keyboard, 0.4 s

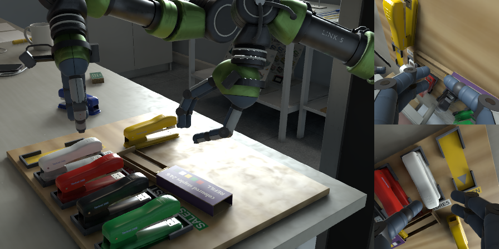R -198 305 730, 0 100 0, -30 0 95, 42, tips 0 -30 145, 12 29 146, -12 29 147. L 9 321 714, -66 75 1, 62 55 -56, 20, tips 0 19 145, 12 -18 147, -12 -18 147. Camera 1160, 0 40 92, 100 1 0

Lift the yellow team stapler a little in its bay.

L> a22 f3 s12 k13 e22 l16 x1
